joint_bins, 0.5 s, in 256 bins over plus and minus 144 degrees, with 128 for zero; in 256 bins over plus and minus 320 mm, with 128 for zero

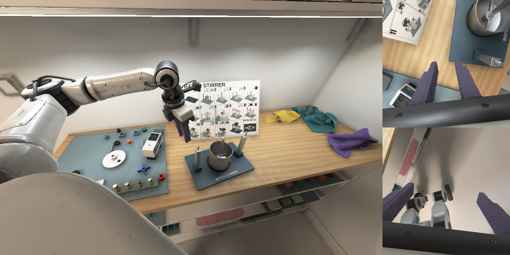R joints 116 62 -85 115 -66 110 -97, 360 -280 1129, 0 0 -100, -43 -90 0, 128. L joints 88 64 -79 115 -93 89 -150, 448 278 989, 17 -6 -98, -36 -93 0, 34. Torso joints 379. Base. Head 33 40. Camera 141 46 1358, 64 42 -64, 54 -84 0

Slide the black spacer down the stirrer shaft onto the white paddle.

128 128 128 128 128 128 128 255 125 142 129 122 127 127 129 68 128 128 128 128 128 128
